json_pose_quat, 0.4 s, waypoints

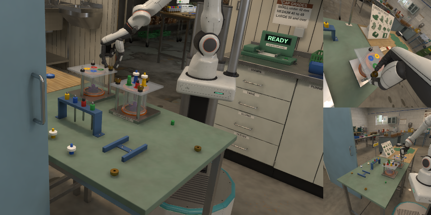R 224 -453 174, -1 -1 -100, 18 -98 1, 14, tips 20 41 177, 22 89 178, 10 63 99, -14 58 88, -31 58 79. Base. Camera 1745 92 611, -92 -16 -37, -21 97 11
{"arm": {"position": [0.224, -0.453, 0.174], "rotation": [0.003, 0.996, 0.089, -0.004], "gripper": 0.014, "thumb": [0.020, 0.041, 0.177], "index": [0.022, 0.089, 0.178], "middle": [0.010, 0.063, 0.099], "ring": [-0.014, 0.058, 0.088], "little": [-0.031, 0.058, 0.079]}, "base": [0.000, 0.000, 0.000]}

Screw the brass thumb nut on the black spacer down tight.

{"arm": {"position": [0.224, -0.453, 0.175], "gripper": 0.009, "thumb": [0.003, 0.047, 0.177], "index": [0.041, 0.085, 0.178], "ring": [-0.014, 0.058, 0.087], "little": [-0.030, 0.058, 0.080]}}
